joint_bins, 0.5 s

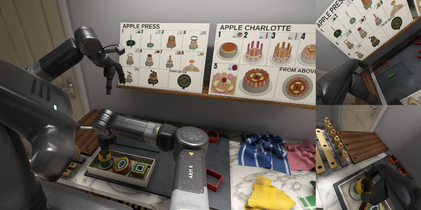R joints 90 -3 -87 85 62 -73 62, 442 183 940, -14 2 -99, 86 50 -11, 44, tips 14 17 124, 24 76 125, 7 75 125, -10 42 56, -22 42 51. L joints 112 32 -71 84 74 -97 49, 554 153 1205, 0 0 -100, -100 0 0, 96, tips 15 12 123, 23 -106 124, 6 -106 125, -10 -40 66, -21 -39 60. Torso joints 270. Base. Camera -76 -231 1505, 83 27 -48, 30 -95 -2

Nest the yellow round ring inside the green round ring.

127 130 121 143 109 128 143 78 128 128 128 128 128 128 128 128 128 128 128 128 128 128 128 128 128 128 128 128 128 128 255 128 128 128 128 128 128 128 128 128 128 128 128 128 128 128 128 128 128 128
